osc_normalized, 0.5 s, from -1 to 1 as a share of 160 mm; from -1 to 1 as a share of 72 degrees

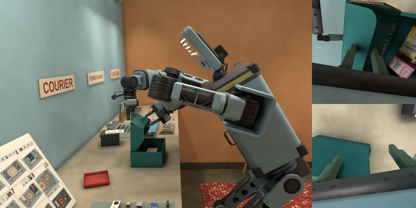R 597 -62 186, 1 1 -100, 40 -91 0, 110. L 504 0 190, 85 0 -53, -53 0 -85, 35. Base. Camera 298 1273 494, 11 -98 -16, -99 -11 -4

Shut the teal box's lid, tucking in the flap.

[0.000, 0.000, 0.000, 0.000, 0.000, 0.000, -1.00, 0.077, 0.003, 0.020, -0.003, 0.204, -0.005, 0.71, 0.000, 0.000, 0.000]
